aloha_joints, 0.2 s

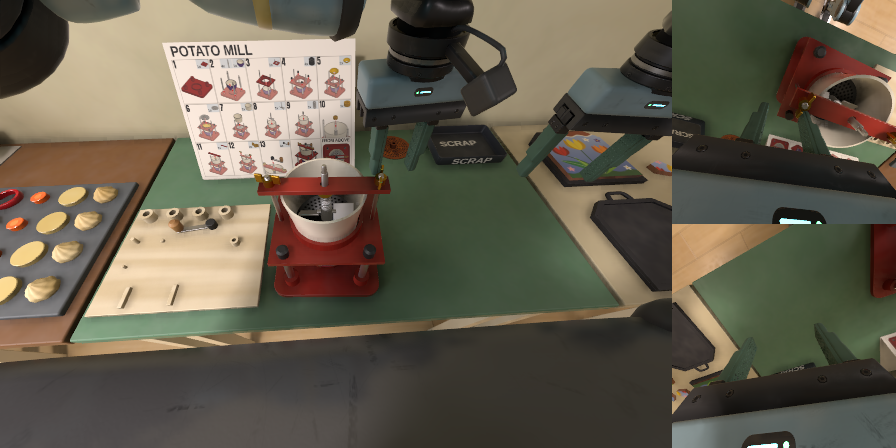R joints 139 69 -88 116 -74 105 -120, 421 -346 224, 0 -1 -100, 18 98 -1, 81. L joints 146 -4 -96 78 119 -88 86, 438 -102 235, -1 0 -100, -10 99 0, 42. Torso joints 382. Base. Head -4 56. Camera 194 -4 452, 55 -4 -83, -7 -100 0
[2.546, -0.077, -1.683, 1.362, 2.077, -1.534, 1.505, 0.39, 2.426, 1.199, -1.543, 2.028, -1.295, 1.838, -2.096, 0.74, 0.382, 0.000, 0.000, 0.000, -0.065, 0.984]

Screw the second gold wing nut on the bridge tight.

[2.556, -0.121, -1.689, 1.328, 2.093, -1.525, 1.615, 0.38, 2.425, 1.201, -1.543, 2.029, -1.295, 1.837, -2.097, 0.74, 0.382, 0.000, 0.000, 0.000, -0.065, 0.982]
